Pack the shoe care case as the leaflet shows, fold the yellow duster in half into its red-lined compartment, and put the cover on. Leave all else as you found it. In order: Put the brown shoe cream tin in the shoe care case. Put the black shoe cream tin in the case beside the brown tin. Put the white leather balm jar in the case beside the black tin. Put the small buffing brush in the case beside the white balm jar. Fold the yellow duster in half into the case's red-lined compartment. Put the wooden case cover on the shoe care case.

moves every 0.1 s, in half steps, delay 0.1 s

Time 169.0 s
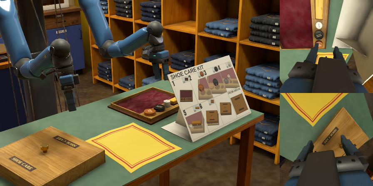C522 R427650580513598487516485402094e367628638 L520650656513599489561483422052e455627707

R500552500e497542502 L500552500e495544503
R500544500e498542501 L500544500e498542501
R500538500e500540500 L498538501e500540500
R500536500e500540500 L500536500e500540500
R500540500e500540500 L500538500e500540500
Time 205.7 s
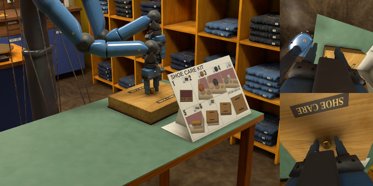C522 R508674686501600500572500569053e428608680 L522652758510599498569491429060e442622771

R459436481
R436434468500500498500
R419444462
R409458456
R407470454500500500500
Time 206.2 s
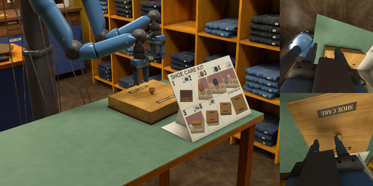C522 R491659677502600500572498569053e411617677 L522651758510599498569491429060e442622771

R419480462
R442488472500500500500
R467496484
R488500495
hold
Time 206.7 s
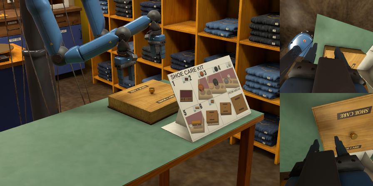C522 R477656671503600500572497569053e399621676 L522651758510599498569491429060e442622771

R500500500
hold
hold
hold
hold
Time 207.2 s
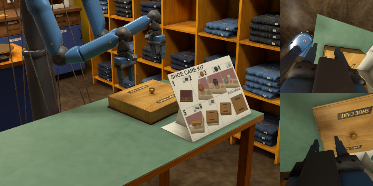C522 R477656671503600500572498569053e399621676 L522651758510599498569491429060e442622771

hold
hold
hold
hold
hold
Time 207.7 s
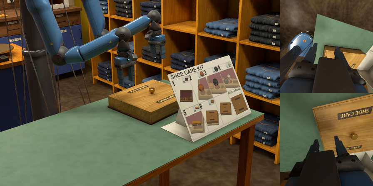C522 R477656671503600500572498569053e399621676 L522651758510599498569491429060e442622771

done
